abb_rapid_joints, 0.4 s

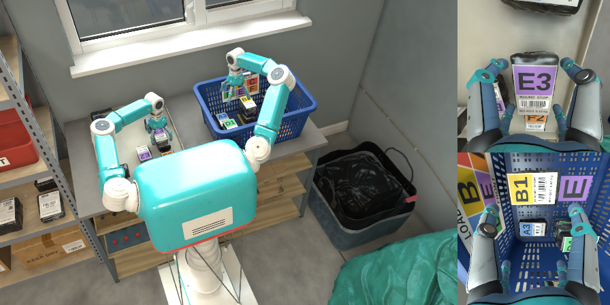R joints 119 69 -117 80 -58 78 69, 535 -377 200, 0 1 -100, -69 72 1, 126, tips 0 -73 123, 73 0 123, 0 73 123, -73 0 123. L joints 96 23 -82 69 -84 83 19, 522 26 75, 0 1 -100, 70 -71 -1, 105, tips 0 60 124, 58 0 123, 0 -58 123, -59 0 123. Torso joints 335. Base. Camera -848 212 1447, 62 -25 -75, -37 -93 0
T_ROB_R: MoveAbsJ [118.6,68.9,-117.4,79.6,-57.6,78.1,68.7], vmax, fine, tool0;
T_ROB_R: g_MoveTo 126.1;
T_ROB_R: Set_thumb [0.0,-73.0,123.4];
T_ROB_R: Set_index [72.6,0.0,123.3];
T_ROB_R: Set_middle [0.0,72.7,122.9];
T_ROB_R: Set_ring [-72.6,0.0,123.0];
T_ROB_L: MoveAbsJ [95.8,23.0,-82.0,68.5,-84.1,83.3,18.7], vmax, fine, tool0;
T_ROB_L: g_MoveTo 105.3;
T_ROB_L: Set_thumb [0.0,60.4,123.9];
T_ROB_L: Set_index [58.1,0.0,123.5];
T_ROB_L: Set_middle [0.0,-58.4,123.4];
T_ROB_L: Set_ring [-59.4,0.0,123.3];
Set_torso [334.8];
Set_base [0.0,0.0,0.0];

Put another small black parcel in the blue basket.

T_ROB_R: MoveAbsJ [125.4,58.6,-114.5,79.7,-52.4,81.6,79.7], vmax, fine, tool0;
T_ROB_R: Set_thumb [0.0,-72.9,123.4];
T_ROB_R: Set_index [72.5,0.0,123.4];
T_ROB_R: Set_middle [0.0,72.6,123.0];
T_ROB_R: Set_ring [-72.4,0.0,123.1];
T_ROB_L: MoveAbsJ [98.9,29.9,-79.6,77.0,-81.2,87.0,21.3], vmax, fine, tool0;
T_ROB_L: g_MoveTo 122.7;
T_ROB_L: Set_thumb [0.0,68.2,123.9];
T_ROB_L: Set_index [68.0,0.0,123.5];
T_ROB_L: Set_middle [0.0,-68.3,123.4];
T_ROB_L: Set_ring [-68.2,0.0,123.4];
Set_torso [335.6];
